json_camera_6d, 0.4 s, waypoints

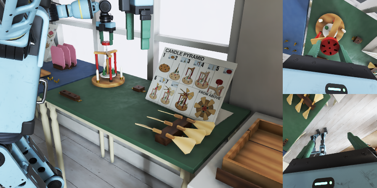R -12 -148 714, 0 91 41, 34 38 -86, 110. L -209 -311 1578, 0 91 42, 86 21 -45, 57. Base. Camera 613, 0 -91 -41
{"right": {"position": [-0.012, -0.148, 0.714], "rotation": [0.939, -0.139, 0.314, 0.343, 0.385, -0.857], "gripper": 0.110}, "left": {"position": [-0.209, -0.311, 1.578], "rotation": [0.502, -0.359, 0.787, 0.865, 0.214, -0.454], "gripper": 0.057}, "base": [0.000, 0.000, 0.000]}

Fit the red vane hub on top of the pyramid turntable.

{"right": {"position": [-0.012, -0.148, 0.714], "rotation": [0.939, -0.139, 0.314, 0.343, 0.385, -0.857], "gripper": 0.110}, "left": {"position": [-0.208, -0.303, 1.581], "rotation": [0.502, -0.359, 0.787, 0.865, 0.214, -0.454], "gripper": 0.047}, "base": [0.000, 0.000, 0.000]}
